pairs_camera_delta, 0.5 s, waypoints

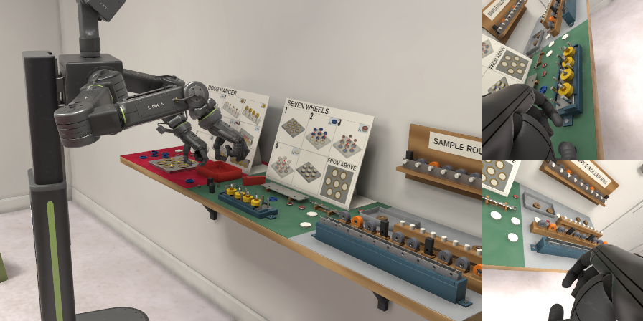R -26 5 1549, -1 97 26, 100 2 -6, 12, tips 14 22 91, 14 57 92, 6 36 62, -8 34 55, -18 33 50. L -151 20 1955, -1 96 26, -92 -11 38, 12, tips 14 -22 90, 15 -57 92, 6 -37 62, -9 -34 55, -18 -33 50. Base. Camera 640, 1 -96 -27

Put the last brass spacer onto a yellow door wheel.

R: position x=+0 y=+0 z=+0 index index_x=+0 index_y=+0 index_z=+0 middle middle_x=+0 middle_y=+0 middle_z=+0 ring ring_x=+0 ring_y=+0 ring_z=+0 little little_x=+1 little_y=+0 little_z=+0 | L: position x=-52 y=-45 z=+181 rotation rx=+7.9 ry=+1.1 rz=-3.3 thumb thumb_x=+0 thumb_y=+0 thumb_z=+0 index index_x=+0 index_y=+0 index_z=+0 middle middle_x=+0 middle_y=+0 middle_z=-1 ring ring_x=+0 ring_y=+0 ring_z=+0 little little_x=+0 little_y=+0 little_z=+0 | base forward=+0 left=+0 turn_left=+0.0
